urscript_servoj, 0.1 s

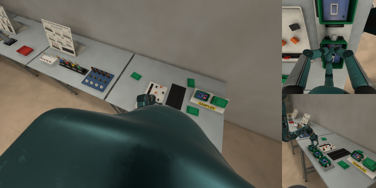R joints -28 -8 107 -33 -77 -122, 366 84 55, 0 0 -100, -88 48 0, 1, tips 0 -10 151, 7 4 152, -7 4 150. Torso joints 835. Base. Camera 85 27 858, 39 19 -90, 43 -90 0
servoj([-0.4846, -0.1373, 1.8745, -0.5823, -1.3423, -2.1367])
rq_move(254)
set_thumb([0.000, -0.010, 0.151])
set_index([0.007, 0.004, 0.152])
set_middle([-0.007, 0.004, 0.150])
set_torso([0.835])
set_base([0.000, 0.000, 0.0000])

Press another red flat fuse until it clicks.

servoj([-0.4904, -0.1371, 1.9614, -0.5792, -1.4179, -2.1813])
rq_move(201)
set_thumb([0.000, -0.024, 0.152])
set_index([0.020, 0.012, 0.152])
set_middle([-0.020, 0.012, 0.152])
set_base([0.000, 0.000, 0.0002])
